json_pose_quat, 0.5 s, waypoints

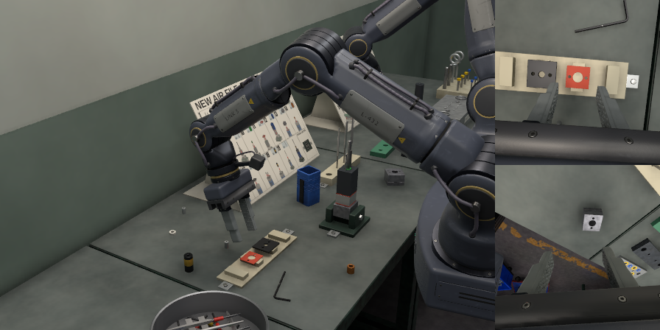R 329 -333 192, -31 -18 -93, 53 -84 -1, 61. L 524 119 78, -34 6 -94, 19 98 0, 47. Base. Camera 78 1126 721, 36 -84 -41, -92 -39 -2
{"right": {"position": [0.329, -0.333, 0.192], "rotation": [0.046, 0.944, 0.275, -0.175], "gripper": 0.061}, "left": {"position": [0.524, 0.119, 0.078], "rotation": [0.173, -0.092, -0.981, -0.016], "gripper": 0.047}, "base": [0.000, 0.000, 0.000]}

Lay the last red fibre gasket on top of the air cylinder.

{"right": {"position": [0.313, -0.386, 0.079], "rotation": [0.037, 0.962, 0.196, -0.188]}, "left": {"position": [0.521, 0.120, 0.068]}}
